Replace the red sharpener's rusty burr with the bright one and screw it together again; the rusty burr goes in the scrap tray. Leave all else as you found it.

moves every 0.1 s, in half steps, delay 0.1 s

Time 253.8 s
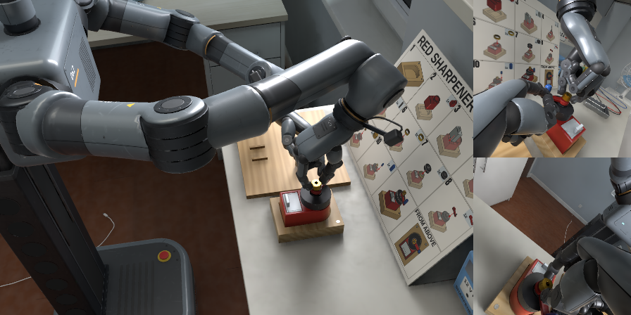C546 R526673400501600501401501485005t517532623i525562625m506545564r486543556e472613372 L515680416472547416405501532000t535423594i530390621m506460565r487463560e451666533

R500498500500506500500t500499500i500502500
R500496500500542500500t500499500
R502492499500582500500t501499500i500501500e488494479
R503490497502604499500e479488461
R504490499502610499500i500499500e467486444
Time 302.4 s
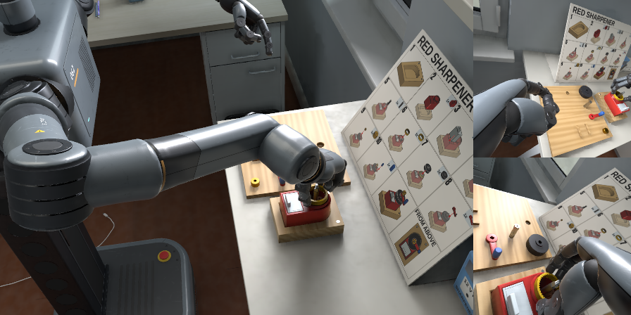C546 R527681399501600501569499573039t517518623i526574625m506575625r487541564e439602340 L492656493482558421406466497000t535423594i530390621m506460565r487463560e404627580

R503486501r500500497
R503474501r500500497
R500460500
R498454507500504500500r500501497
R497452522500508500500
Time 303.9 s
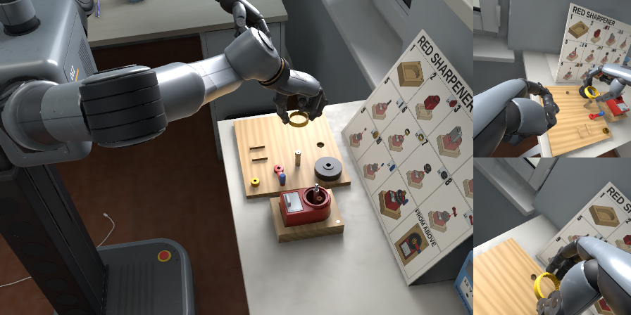C546 R523673450500600500597500524039t517519623i526574625m506574624r486542556e464594369 L492656493482558421406466497000t535423594i530390621m506460565r487463560e404627580

R498586513e533542526
R498580501
R499562498
R499540498
R500522500
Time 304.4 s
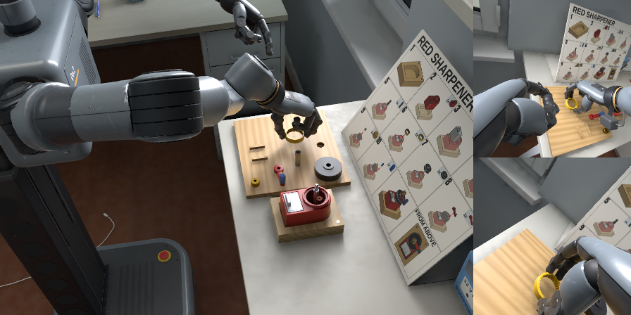C546 R523693454501600500598499520039t517519623i526574625m506574624r486542556e470604373 L493656493482558421406466497000t535423594i530390621m506460565r487463560e404627580

R500508500
hold
hold
Rt500506499i500496499m500497499
Rt500501500i500499500m500499500
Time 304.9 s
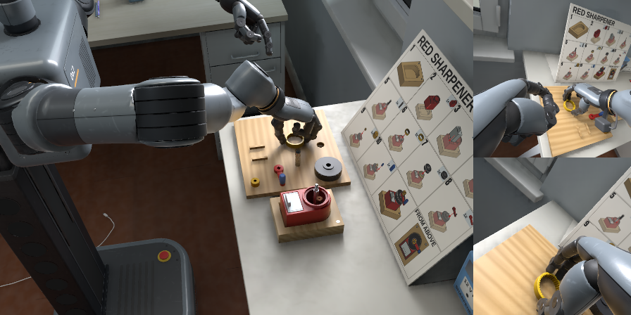C546 R523695454501600500598499520039t517519623i526574625m506574624r486542556e471605373 L492656493482558421406466497000t535423594i530390621m506460565r487463560e404627580

Rt500499500i500501500m500501500
R500494500t500499500i500502500m500502500
R499468498t500498500i500503500m500503500
R501438496t500498500i500503500m500503500e481460490
R501408485t500494500i501507500m500507500r500499503e467444480
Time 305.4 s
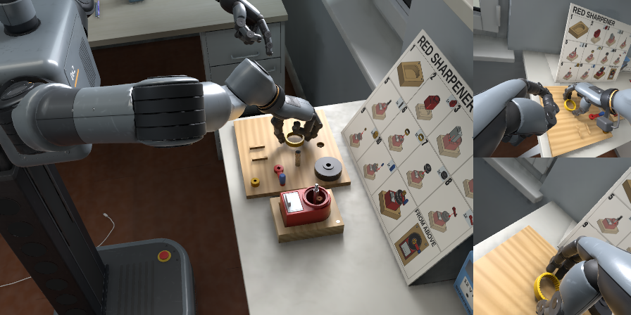C546 R523690454501600501598499520044t517516623i526576625m506577624r486542556e469601372 L493656493482558421406465497000t535423594i530390621m506460565r487463560e404627580

R502394471r500499505e456444467
R504390464r500500506e450448461
R504400464r500499506
R501440478r500499505
R502480493
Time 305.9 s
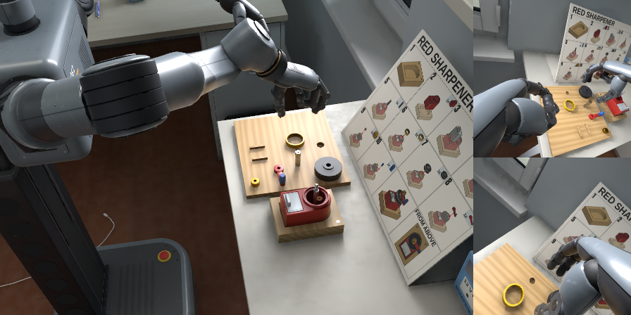C546 R523663446501600501598499520056t516511623i527583624m506583624r487541564e457589363 L492656493482558421406466497000t535423594i530390621m506460565r487463560e404627580

R502498499r500500502
hold
hold
Rt500498501i500504501m500495499
Rt500491501i501511501m500482490
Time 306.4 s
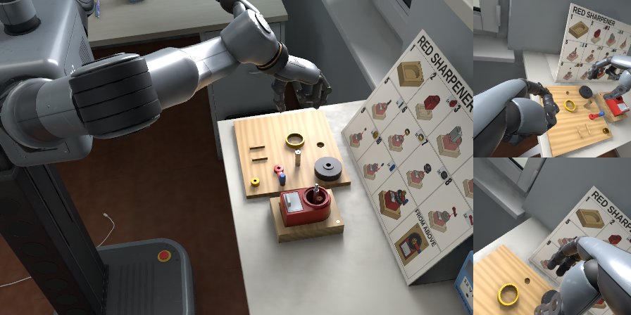C546 R523663446500600501598500520056t516510623i527583625m506583624r487541566e457589363 L492656493482558421406466497000t535423594i530390621m506460565r487463560e404627580

Rt500483500i501516501m500469473
Rt501481498i502516499m500469462
Rt501486498i501510498m500482464
Rm500493479
hold
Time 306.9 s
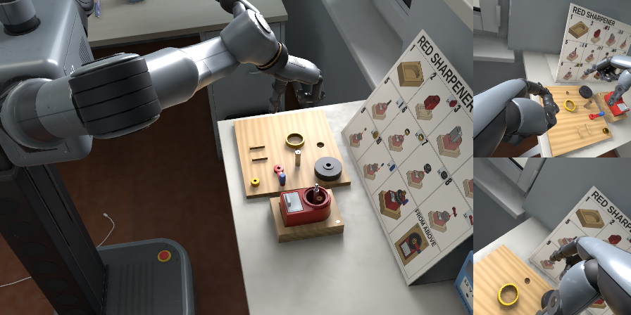C546 R523663446500600501598500520070t517488622i529604624m506545580r487541567e457589363 L492656493482558421406466497000t535423594i530390621m506460565r487463560e404627580

Rm500500497
R501500496t500502501i500498501
R505502473500502500500t499508502i499492501m500500499
R507504449t500511502i499489501
R509506437t500513501i499488498
